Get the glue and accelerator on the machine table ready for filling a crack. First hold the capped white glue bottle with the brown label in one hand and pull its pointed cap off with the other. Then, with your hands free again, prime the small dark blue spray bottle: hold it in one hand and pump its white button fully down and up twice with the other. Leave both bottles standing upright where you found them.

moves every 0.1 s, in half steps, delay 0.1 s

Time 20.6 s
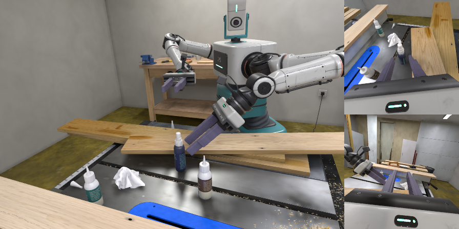C522 R492554436474500403403500526036e496523568 L503588392423564498497500600049e628530399

L457532500
L465528498
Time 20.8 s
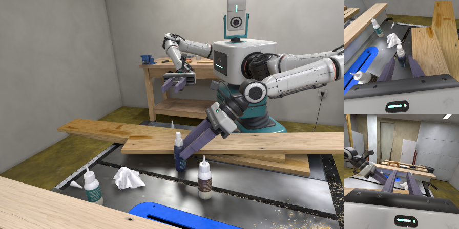C522 R492554436474500403403500526036e496523568 L498592392423564498497500600049e622531395

L474520498
L484512499
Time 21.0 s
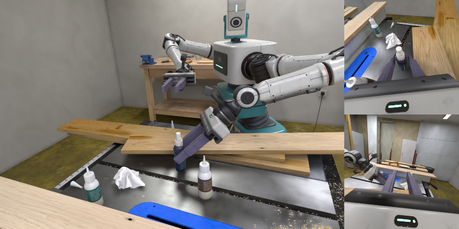C522 R492554436474500403403500526036e496523568 L493595392423564498497500600049e618533392

hold
L499500498
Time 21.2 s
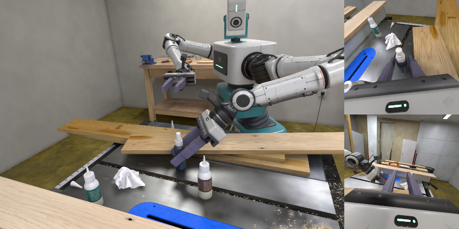C522 R492554436474500403403500526036e496523568 L491596392423564498497500600049e616534390

hold
L500500500500500500460
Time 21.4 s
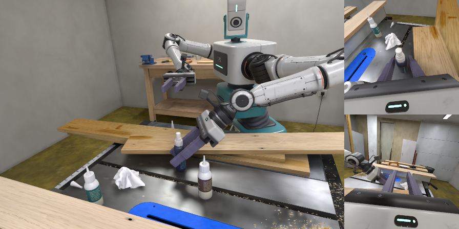C522 R492553436474500403403500526036e496523568 L491596392423564497497500600049e616534390

L500500500500500500460
L500500500500500500460
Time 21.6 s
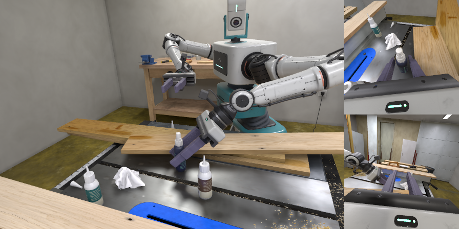C522 R492554436474500403403500526036e496523568 L491596392423564497497500600049e616534390

hold
L500500500500500500490
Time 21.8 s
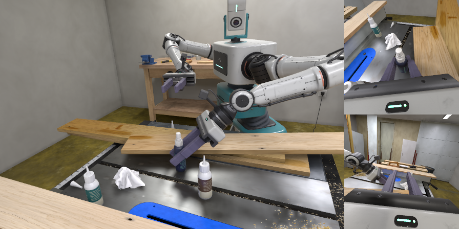C522 R492554436474500403403500526036e496523568 L491596392423564497497500600033e616534390

L500500500500500500490
L501500502500500500490
hold
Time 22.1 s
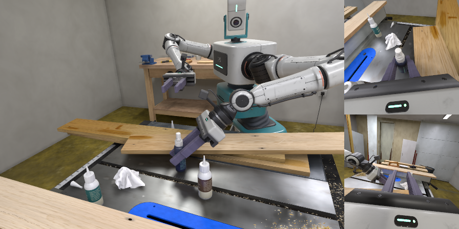C522 R492554436474500403403500526036e496523568 L491596392423564497497500600033e616534390

L500500500
hold
hold
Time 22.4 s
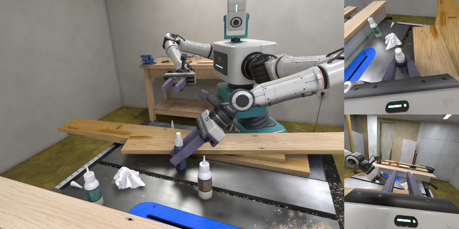C522 R492554436474500403403500526036e496523568 L491596392423564497496500600033e616534391

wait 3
L500492500
L500482500
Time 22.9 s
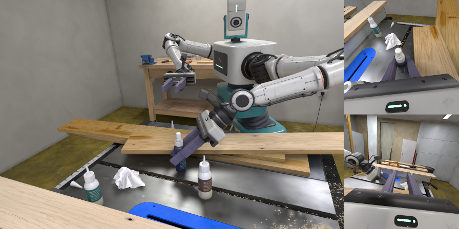C522 R492554436474500403403500526036e496523568 L491596392423564497496500600033e616534390

L501466502
L502452508500502500500
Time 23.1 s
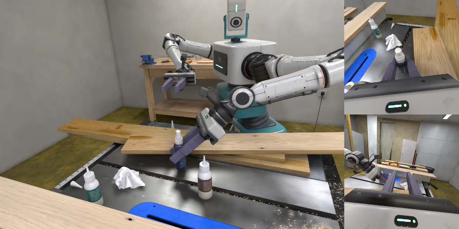C522 R492554436474500403403500526036e496523568 L491594392423564497496500600033e616534391

L498440521500508500500
L492436538500514500500e501514497
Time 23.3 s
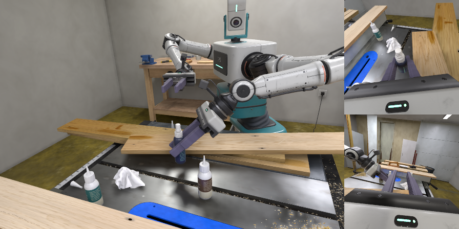C522 R492553436474500403403500526036e496523568 L492588393423564498498500600033e617533391

L486444557500522500500e491518491
L482460574500528500500
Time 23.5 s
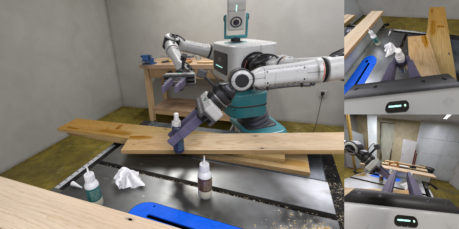C522 R492553436474500403403500526036e495523568 L491581398423564503504500600033e617534391

L481484586500532500500
L481502591501532502500
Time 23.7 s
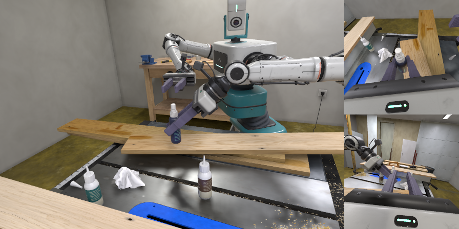C522 R492554436474500403403500526036e495523568 L489577407425565512516500599033e615536390

L483514585501530502500
L487520574500526500500
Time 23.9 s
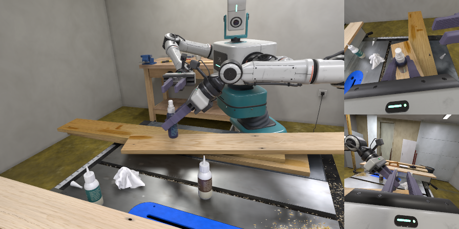C522 R492554436474500403403500526036e495523568 L487578417426564521527500596033e611537388

L491518552500518500500
L495512530500510500500
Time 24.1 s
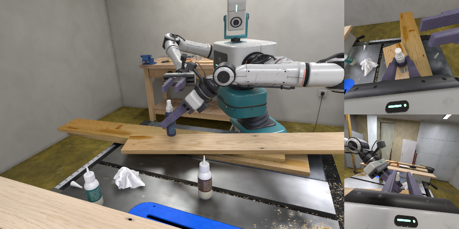C522 R492554436474500403403500526036e496523568 L485580424429564527536500593033e607539386

L498506514
hold
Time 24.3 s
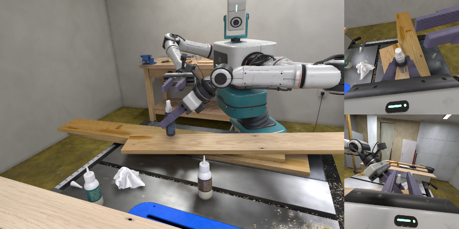C522 R492554436474500403403500526036e496523568 L485581427429564529539500592033e605539386

hold
hold
R500500491500500500464
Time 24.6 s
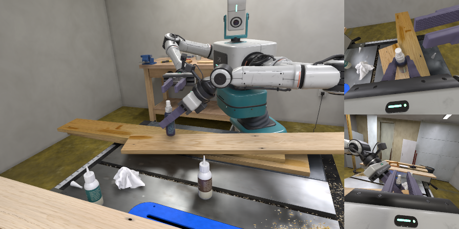C522 R492554436474500403403500526036e496523568 L485582427429564529539500592033e605540386

R498502483
R496504471
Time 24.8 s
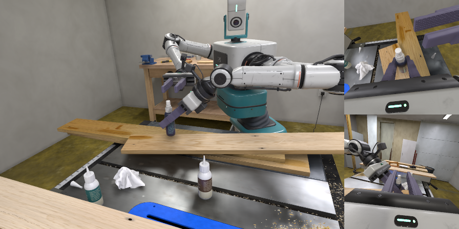C522 R492553435474500403403500526036e496523568 L485582427429564529539500592033e605540386

R493504461
R495506455
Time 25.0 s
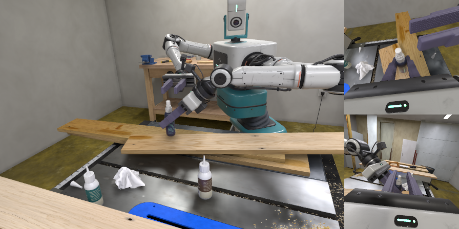C522 R492554432474500403403500526033e496524565 L485582427429564529539500592033e605540386

R494508458499500503500
R493512470
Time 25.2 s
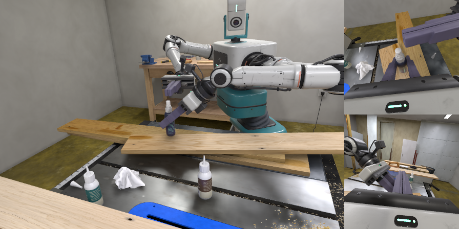C522 R491554427474500403403500526000e496526561 L485582427429564529539500592033e605539386

R495514482
R498512492
